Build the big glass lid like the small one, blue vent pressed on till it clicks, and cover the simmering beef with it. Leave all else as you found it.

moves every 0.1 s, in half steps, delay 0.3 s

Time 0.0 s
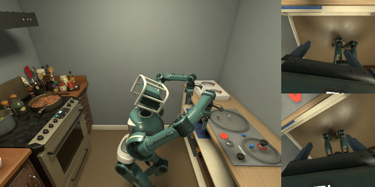C528 R599661441500600499474499403110e548619388 L601668528501600499474500403110e543630573

hold
B501501500
B502504501
B504508503
B507512505
B510515506
B512519507
B514523508
B515526510
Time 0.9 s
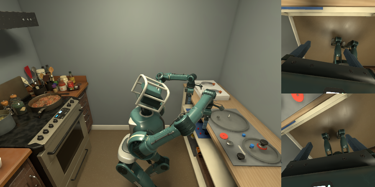C528 R601661444500600499475499403110e551619391 L603667531501600499475500403110e545630576

B517529511
B518531512
B520534513
B521536513
B523538514
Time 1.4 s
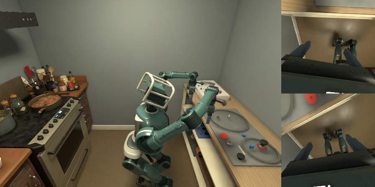C528 R612661458500600499478499403110e563619403 L611667544501600499478500402110e551630587

B523539514
B524540515
B524540515
B524541516
B523540515
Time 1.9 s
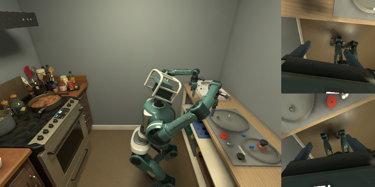C528 R627661479500600499483499402110e582619422 L622668566501600499483500402110e560630605

B523540515
B523539514
B522537514
B521535513
B520533513
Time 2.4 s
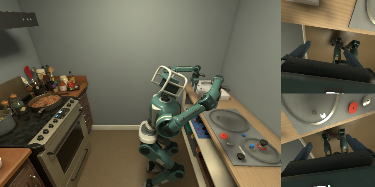C528 R643661504500600499488499401110e601619444 L633668590501600499488500401110e569630626

B518531512
B516528510
B515525509
B513521508
B511518507
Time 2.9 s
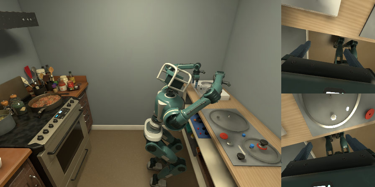C528 R656661526500600499493499400110e616619464 L642668611501600499493499400110e576630644

B508514505
B506511504
B504506503
hold
hold
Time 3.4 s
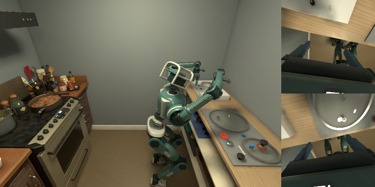C528 R663661539500600499496499400110e625619476 L646668624501600499496499400110e580630655

hold
hold
hold
hold
R500504490502508500464
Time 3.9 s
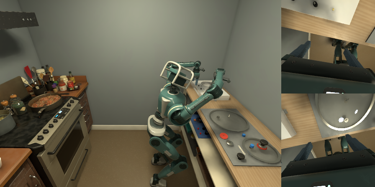C528 R664661540500600499496499400110e626619478 L647667626501600500496500400110e580630657

R498508477502516500500
R496512463504526501500
R495516455506534501500
R496518449506538503500
R496518449506538503500
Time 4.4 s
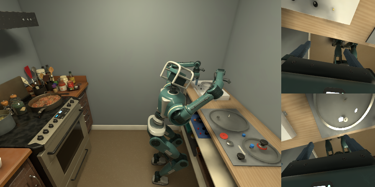C528 R664662538500600500491500400096e626619475 L647668626501600500496500400110e580630657

R496518449506538501500e479494444
R495518446506538501500
R495518446506538501500
R496518449506538503500
R496518449506538503500
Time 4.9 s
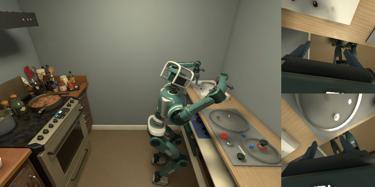C528 R663667526500600505459505409074e623618460 L647668626501600499496499400110e580630657

R496518449506538501500
R497518447504540501500e469502454
R497518447504540501500e468502458
R497518447506538503500e469506456
R497518447506538503500
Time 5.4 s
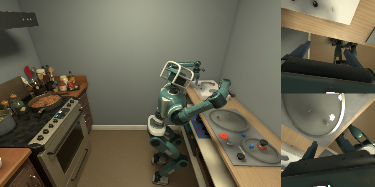C528 R661672512502599511430509429074e617619446 L647668626501600499496499400110e580630657

R497518447506538501500
R496518449506538501500e473522453
R496518449506538501500e480532450
R499518447506538501500e478532452
R497518447506538501500e478536452
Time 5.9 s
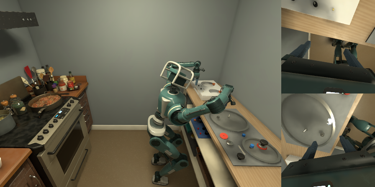C528 R660676498505599515410511458074e608621434 L647668626501600499496500400110e580630657

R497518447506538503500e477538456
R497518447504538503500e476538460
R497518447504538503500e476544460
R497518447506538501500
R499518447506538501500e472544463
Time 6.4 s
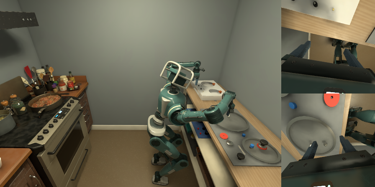C528 R659681485510598518401511492074e602630421 L647668626501600500496500400110e580630657

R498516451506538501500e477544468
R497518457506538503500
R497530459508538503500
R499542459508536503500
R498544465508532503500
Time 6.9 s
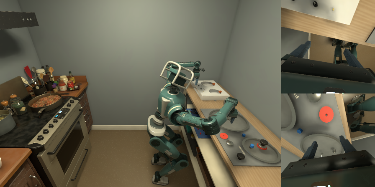C528 R659686471515597519404509527074e595642411 L647667626501600500496500400110e580630657

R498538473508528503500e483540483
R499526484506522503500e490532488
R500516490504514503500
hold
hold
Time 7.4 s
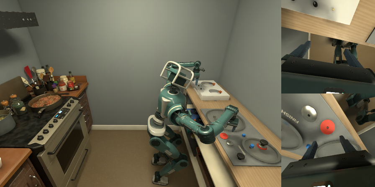C528 R658695462518596521417504556074e589652406 L647668626501600499496500400110e580630657

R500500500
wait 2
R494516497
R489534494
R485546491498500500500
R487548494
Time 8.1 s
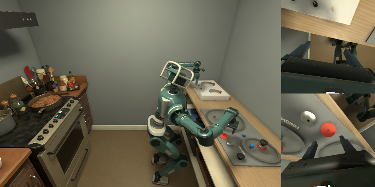C528 R658697460518596521421502561074e588654405 L647668626501600500496500400110e580630657

R492540497
R498528500500500500474
R500514500500502500500
hold
hold
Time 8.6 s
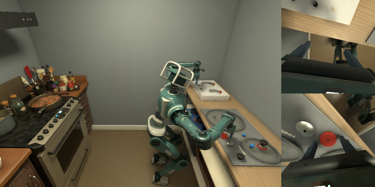C528 R655708459519596520421503561074e585660403 L647668626501600500496500400110e580630657

hold
hold
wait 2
R500478500498500502500
R502456502497500504500
R507434519495500505500
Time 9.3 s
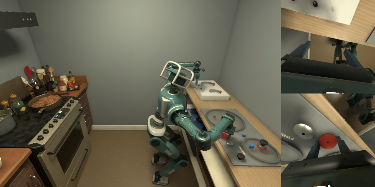C528 R655709459519596520421503561054e585660403 L647668626501600500496500400110e580630657

R516424539493500507500
R525438567490500509500
R532462588490500511500
R537482597490500509500
R538488600491500507500
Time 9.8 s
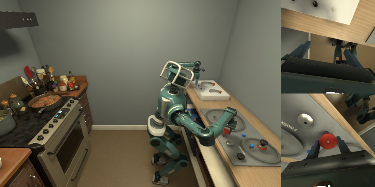C528 R657697463515597517421502561054e591653406 L647667626501600500496500400110e580630657

R538488600493500507500
R538486600493500507500e575458596
R538486600493500507500e569464601
R536488599493500507500e562474604
R534490589493500507500e551486596
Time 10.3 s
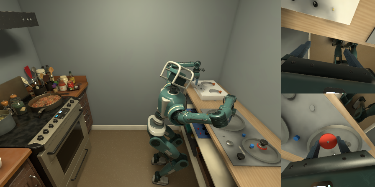C528 R666691487507599508421501561054e614636425 L647668626501600500496500400110e580630657

R528490576495500505500e539492583
R520492552
R513496533498500502500
R506498513
R501500504
